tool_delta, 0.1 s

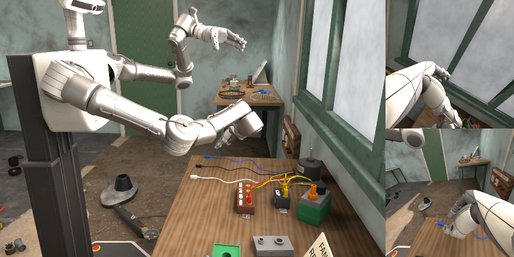R 101 467 1208, -65 74 17, 24 -1 97, 8, tips 16 34 134, 17 68 136, 7 47 80, -11 43 71. L 148 34 1187, 40 49 -78, -90 3 -44, 104, tips 9 10 133, 25 -112 135, 7 -113 135, -11 -113 131. Base. Camera 547, -1 30 95, 100 2 0

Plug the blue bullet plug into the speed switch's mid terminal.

R489524518500505501499t500500500i500499499m500500500r500500500 L500500499500500500500 B500500500
